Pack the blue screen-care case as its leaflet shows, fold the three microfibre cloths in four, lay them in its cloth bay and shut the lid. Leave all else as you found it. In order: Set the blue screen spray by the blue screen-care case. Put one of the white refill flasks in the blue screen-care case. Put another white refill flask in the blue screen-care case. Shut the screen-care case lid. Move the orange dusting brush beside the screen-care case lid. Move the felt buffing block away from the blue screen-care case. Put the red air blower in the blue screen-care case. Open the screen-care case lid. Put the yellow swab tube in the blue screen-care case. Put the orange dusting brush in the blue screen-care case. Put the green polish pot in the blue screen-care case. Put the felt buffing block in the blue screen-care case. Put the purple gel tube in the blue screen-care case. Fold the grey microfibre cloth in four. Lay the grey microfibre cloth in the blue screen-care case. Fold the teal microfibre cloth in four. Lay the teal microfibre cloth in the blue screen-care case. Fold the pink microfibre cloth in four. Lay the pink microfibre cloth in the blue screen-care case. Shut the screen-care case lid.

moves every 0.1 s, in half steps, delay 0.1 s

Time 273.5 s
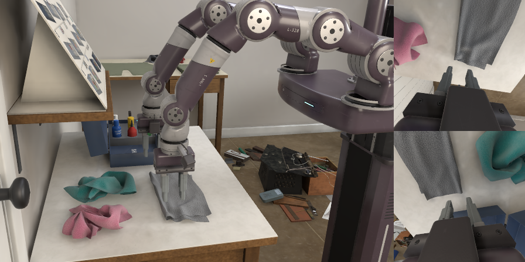C520 R471624531499600499403499477034e515514546 L491624464500600500597500523033e534512468

hold
hold
R502498500
hold
hold
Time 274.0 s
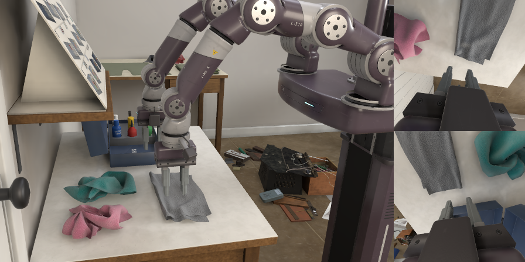C520 R471620533500600500403500477034e515511547 L491620462500600500597500523033e535509468

hold
hold
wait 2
L502498498
R502498498 L504498499
R504498497 L506498497 B501498500
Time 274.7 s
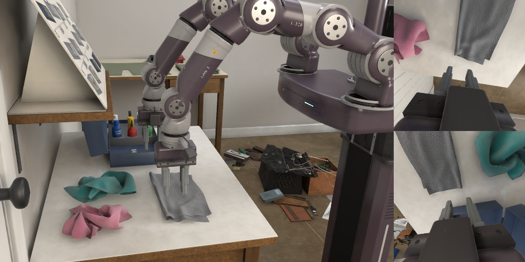C520 R471620533500600500403500477034e516510547 L491620462500600500597500523033e535509467

R509498495 L507498495 B502497500
R511498495 L509498493 B503495500
R511500491 L511498491 B504494500
R513500490 L515498490 B505493500
R518498488 L516498488 B506492500
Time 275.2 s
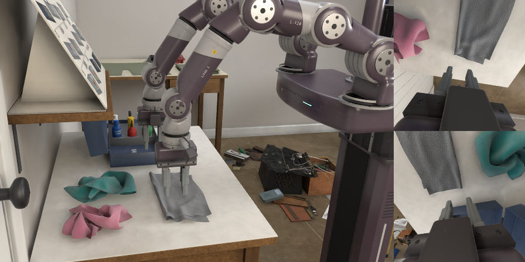C520 R471620533500600500403500477034e515510547 L491620462500600500597500523033e534508468

R520498485 L518498484 B506491500
R518498482 L520498485 B507490500
R522498483 L522498483 B507489500
R523498481 L523498481 B508488500
R523498481 L525498481 B509487500
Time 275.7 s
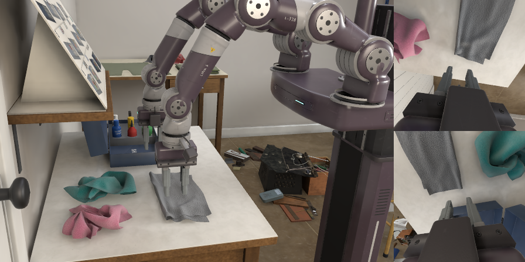C520 R471620533500600500403500477034e512508548 L491620462500600500597500523033e532506469

R525498479 L525498479 B509486500
R527498477 L525498479 B509486500
R527498477 L529498480 B509486500
R527498477 L527496477 B510486500
R527498477 L527498475 B510486500
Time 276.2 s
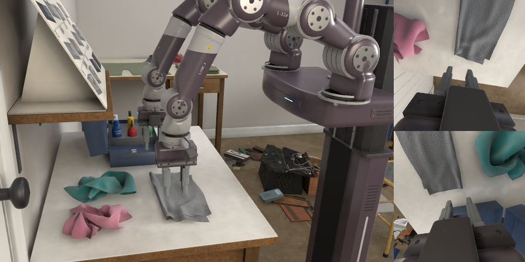C520 R471620533500600500403500477034e509506550 L491620462500600500597500523033e528503471

R527498477 L525498477 B509486500
R525500479 L525498479 B509486500
R527498479 L527498481 B509487500
R525498481 L527498481 B509487500
R523498481 L523498479 B508488500
